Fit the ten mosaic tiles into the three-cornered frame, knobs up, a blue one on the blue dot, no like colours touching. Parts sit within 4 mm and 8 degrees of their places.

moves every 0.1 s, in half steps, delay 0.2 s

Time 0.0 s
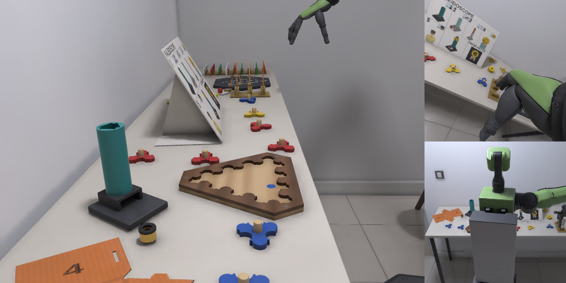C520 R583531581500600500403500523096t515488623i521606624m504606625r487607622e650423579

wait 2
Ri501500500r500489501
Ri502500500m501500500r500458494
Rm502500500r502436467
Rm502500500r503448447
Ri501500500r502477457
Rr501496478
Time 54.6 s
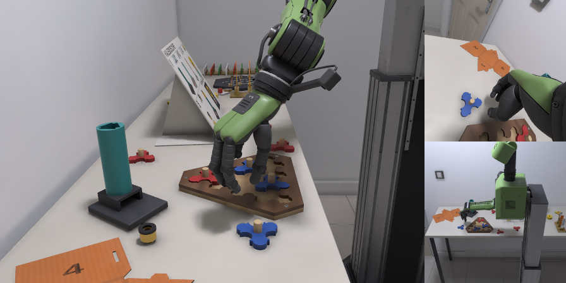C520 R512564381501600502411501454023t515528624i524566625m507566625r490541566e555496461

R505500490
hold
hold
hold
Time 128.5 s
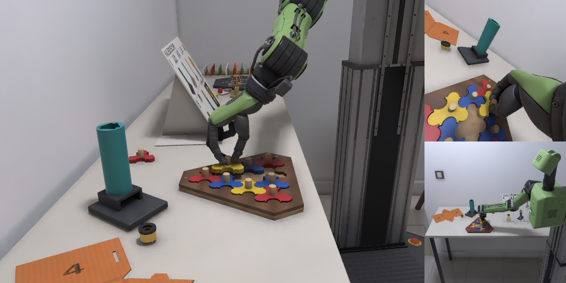C520 R506571425498600500401498513006t515536624i524558626m507555625r490543557e554502490

R500502504498502500500
R500506504496502502500
R500508504496502500500
R498510502
R500510500
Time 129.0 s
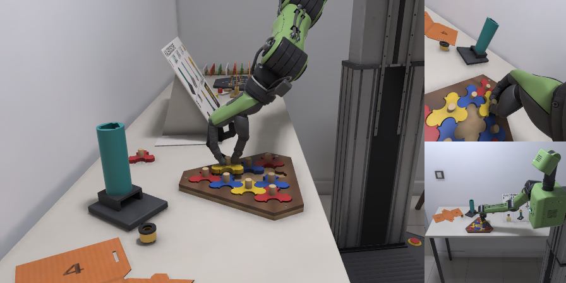C520 R506572426498600498401498514006t515536624i524558626m507555625r490543557e554502491

R500508498500498498500
R500512500
R500514502
R500514504
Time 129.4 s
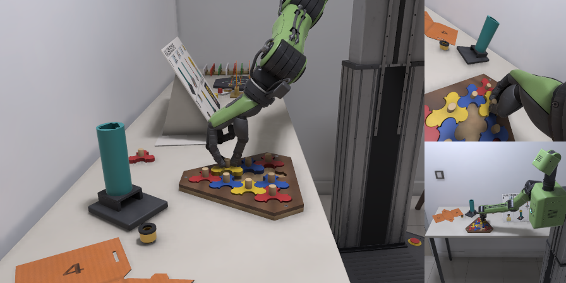C520 R506573425498600497401499514005t515536624i524558626m507555625r490543557e555503490

Ri499495498m500499500
hold
hold
hold
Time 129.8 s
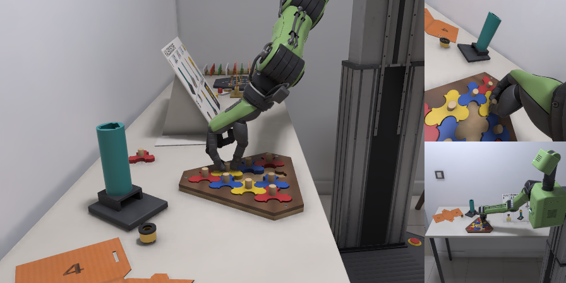C520 R506575426499600498401499514006t516536624i524558625m507556625r490543557e555503490

Rt500505498i499496498
Rt500503499i499497499m500499500
Rt500501500i500499500m500499500
Rt500499500i500501500m500501500
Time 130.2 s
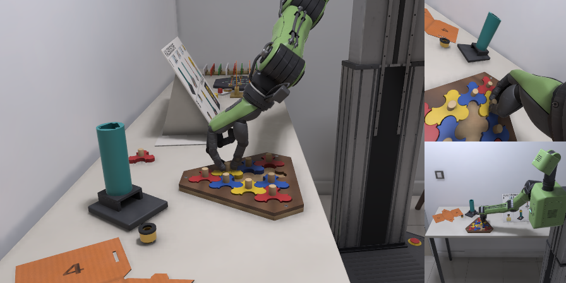C520 R506575426499600498401499514006t515536624i524558625m507556625r490543557e555503490

Rt500498500i500502500m500503500
Rt500497500i500503500m500504500
hold
Rt500497500i500504500m500505500r500499502
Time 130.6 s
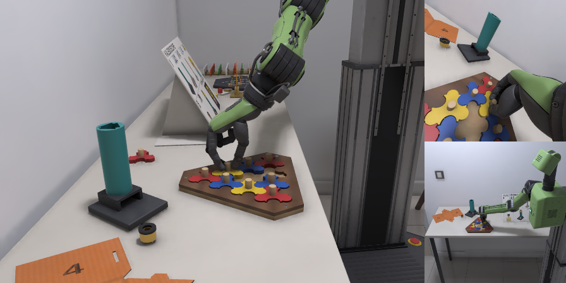C520 R506575426499600498401499514010t515534624i524559625m507557625r490543557e555503490

R502488500500502502500t500495500i500505500m500507500r500499505
R502474500500502504500t500496500r500499505
R508454499502500506500r500499505
R520440500503494508500r500499505
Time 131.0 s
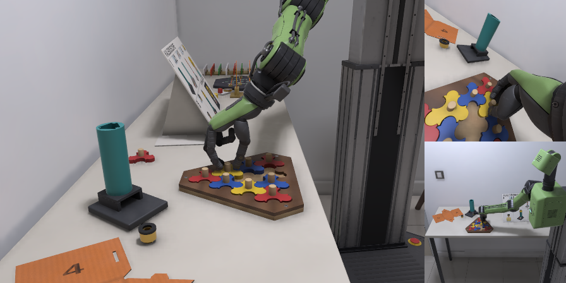C520 R506573426498600498401499515020t515530624i524564625m507564625r490542560e555503490

R548442502503476508500
R573452508504458506500
R591456513502446506500
R599458514500440504500
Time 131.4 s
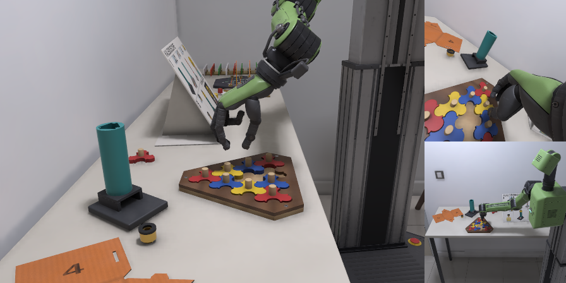C520 R512562426493600499400493504023t515528624i524566625m507566625r490541566e552502497

R603458514498438504500
R603456514496436502500
R606454516494436502500
R606454518494438502500
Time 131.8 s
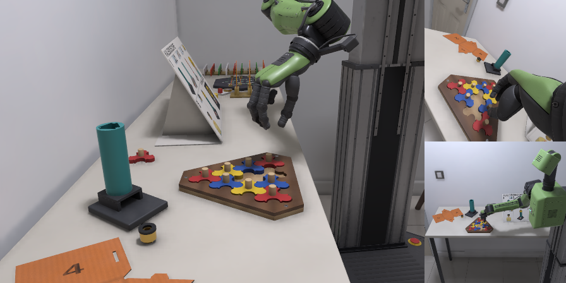C520 R532553429490599495408489463023t515528625i524566625m507566625r490541566e547501512

R602456516494440500500
R591460515492446501500
R567472511494460500500
R543484509496476498500
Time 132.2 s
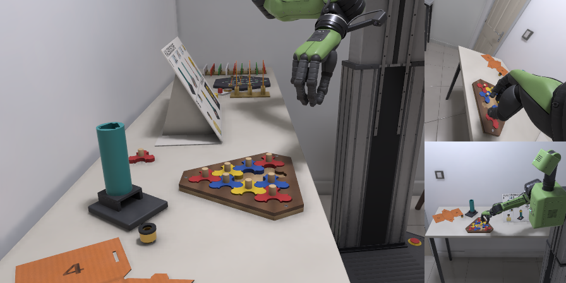C520 R552543432492599487432485428023t515528625i524566625m507566625r490541566e542495523

R520494504498488498500
hold
R502502500
hold
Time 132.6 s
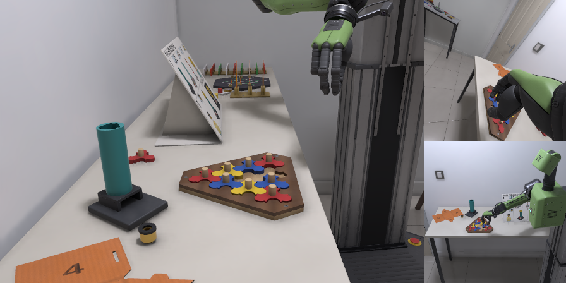C520 R560539433495598483445483418023t515528625i524566625m507566625r490541566e539491526

hold
B500500496
B500500488
B500500479
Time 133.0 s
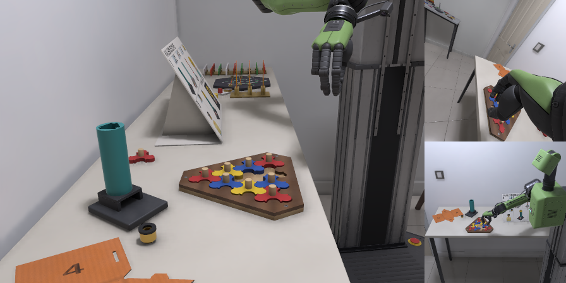C520 R560539433495598483445483418023t515528625i524566625m507566625r490541566e539491527

B500500470
B500500462
R498500502 B500500453
B500500446
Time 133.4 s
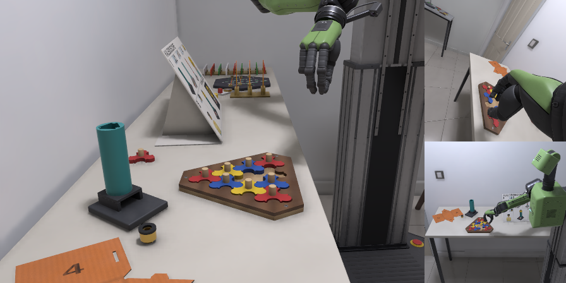C520 R553539439494598484439483422023t515528625i524566625m507566625r490541566e539491532

B500500440
B500500434
B499500429
B499500424
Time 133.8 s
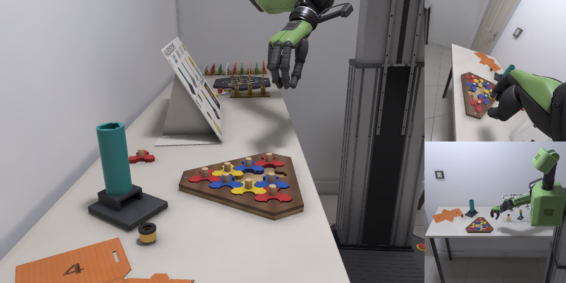C520 R539540455491598485428483433023t515528625i524566625m507566625r490541566e539490548

R500498502 B500500420
B500500417
B500500415
B500500414
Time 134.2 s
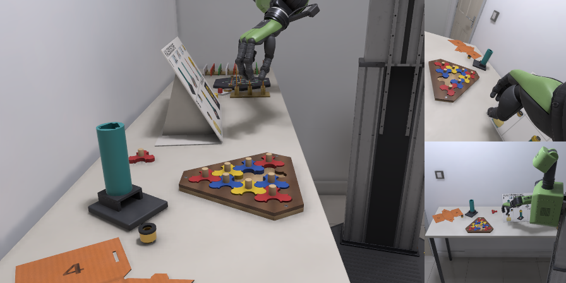C520 R524539482488598487415483451023t515528625i524566625m507566625r490541566e544490572

B500500413
B499500414
B499500416
B500500418
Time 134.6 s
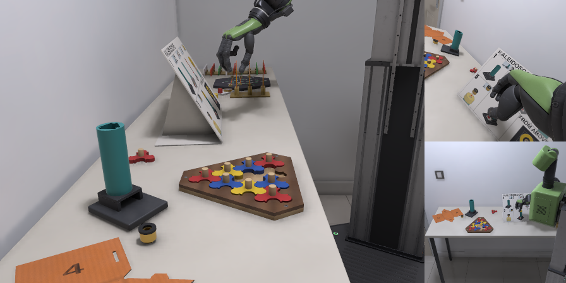C520 R514539514486598490405483473023t515528625i524566625m507566625r490541566e556490596

B500500421
B500500425
B500500431
B500500437
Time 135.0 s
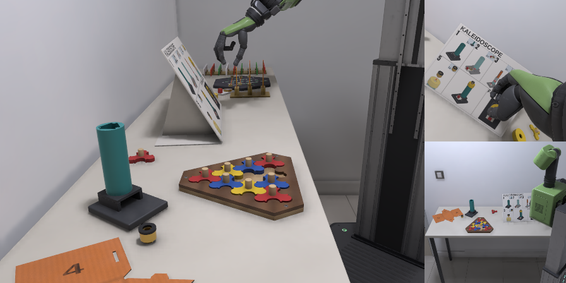C520 R513539545484598494401483496023t515528625i524566625m507566625r490541566e573490616

B500500443
R500500498 B500500450
B500500457
B500500465
